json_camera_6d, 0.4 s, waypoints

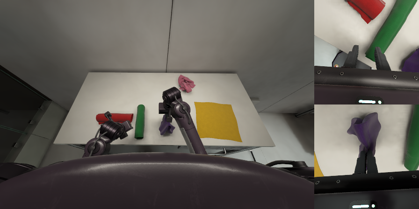R 64 71 662, 0 53 85, -100 -1 0, 2. L -184 147 639, 0 20 98, 87 -49 10, 34. Base. Head 0 58. Camera 1642, 0 -53 -85
{"right": {"position": [0.064, 0.071, 0.662], "rotation": [-0.004, 0.851, -0.526, -1.000, -0.005, 0.000], "gripper": 0.002}, "left": {"position": [-0.184, 0.147, 0.639], "rotation": [-0.497, -0.849, 0.177, 0.868, -0.486, 0.103], "gripper": 0.034}, "base": [0.000, 0.000, 0.000], "head": [0.000, 1.013]}

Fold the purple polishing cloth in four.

{"right": {"position": [0.064, 0.071, 0.662], "rotation": [-0.004, 0.851, -0.525, -1.000, -0.005, -0.001], "gripper": 0.003}, "left": {"position": [-0.184, 0.147, 0.639], "rotation": [-0.497, -0.849, 0.177, 0.868, -0.486, 0.103], "gripper": 0.034}, "base": [0.000, 0.000, 0.000], "head": [0.000, 1.012]}
